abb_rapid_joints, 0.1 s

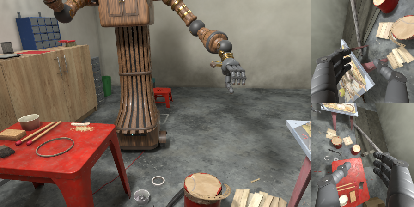R joints 59 5 81 37 -107 27, 738 -157 1132, 45 51 -73, 89 -25 37, 55, tips 0 -38 145, 23 35 146, 0 35 146, -23 35 146. L joints 8 39 65 54 -31 -11, 629 584 693, 75 7 -66, -63 -20 -75, 55, tips 0 37 145, 23 -35 147, 0 -35 147, -23 -35 147. Torso joints 699. Camera 1620 317 980, -94 -9 -34, -8 100 -5
T_ROB_R: MoveAbsJ [59.5,5.2,81.5,37.2,-107.0,26.7], vmax, fine, tool0;
T_ROB_R: g_MoveTo 55.4;
T_ROB_R: Set_thumb [0.0,-37.7,145.0];
T_ROB_R: Set_index [23.0,35.3,146.4];
T_ROB_R: Set_middle [0.0,35.3,146.4];
T_ROB_R: Set_ring [-23.0,35.3,146.4];
T_ROB_L: MoveAbsJ [8.1,38.5,65.2,53.6,-30.8,-11.5], vmax, fine, tool0;
T_ROB_L: g_MoveTo 54.6;
T_ROB_L: Set_thumb [0.0,37.0,144.9];
T_ROB_L: Set_index [23.0,-35.3,146.8];
T_ROB_L: Set_middle [0.0,-35.3,146.8];
T_ROB_L: Set_ring [-23.0,-35.3,146.8];
Set_torso [698.7];

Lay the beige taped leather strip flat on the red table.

T_ROB_R: MoveAbsJ [59.4,5.2,81.5,37.3,-106.9,26.7], vmax, fine, tool0;
T_ROB_R: g_MoveTo 55.3;
T_ROB_R: Set_thumb [0.0,-36.6,144.8];
T_ROB_R: Set_index [23.0,35.7,146.4];
T_ROB_R: Set_middle [0.0,35.7,146.4];
T_ROB_R: Set_ring [-23.0,35.7,146.4];
T_ROB_L: MoveAbsJ [9.9,37.8,63.3,55.7,-32.4,-18.3], vmax, fine, tool0;
T_ROB_L: g_MoveTo 55.1;
T_ROB_L: Set_thumb [0.0,37.6,144.5];
T_ROB_L: Set_index [23.0,-35.4,146.2];
T_ROB_L: Set_middle [0.0,-35.4,146.2];
T_ROB_L: Set_ring [-23.0,-35.4,146.2];
